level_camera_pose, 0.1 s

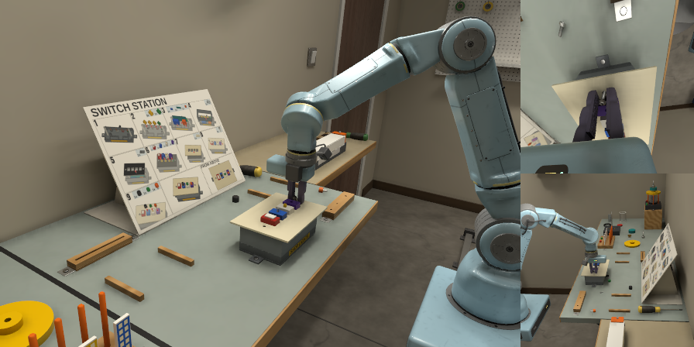R 107 355 820, 4 100 7, 86 1 -52, 13. Camera 437, 2 34 94, 100 -5 0
R527589455504600507586501448013

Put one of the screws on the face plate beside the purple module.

R527589455504600507586501448023
